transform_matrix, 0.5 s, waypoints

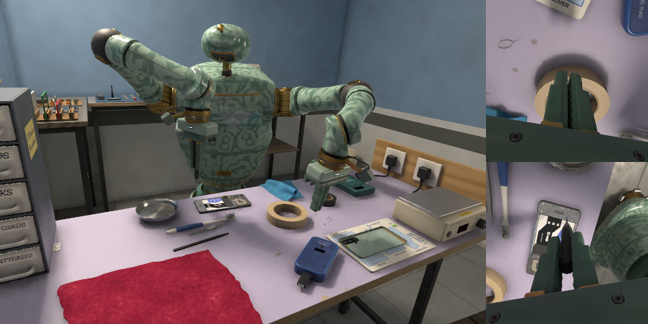R 513 -85 132, 1 -1 -100, -70 -72 0, 11. L 632 225 68, -13 -11 -99, 53 -84 3, 2. Base. Camera 1282 -34 419, -94 9 -34, 8 100 5
right matrix: 0.718 -0.696 0.007 0.513 -0.696 -0.718 -0.010 -0.085 0.012 0.002 -1.000 0.132; gripper: 0.011
left matrix: 0.836 0.534 -0.126 0.632 0.523 -0.845 -0.113 0.225 -0.167 0.028 -0.986 0.068; gripper: 0.002
base: 0.000 0.000 0.000

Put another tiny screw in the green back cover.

right matrix: -0.291 -0.957 0.009 0.526 -0.957 0.290 -0.006 -0.081 0.003 -0.010 -1.000 0.123; gripper: 0.000
left matrix: 0.847 0.528 0.053 0.671 0.529 -0.849 -0.001 0.340 0.045 0.029 -0.999 0.053; gripper: 0.005
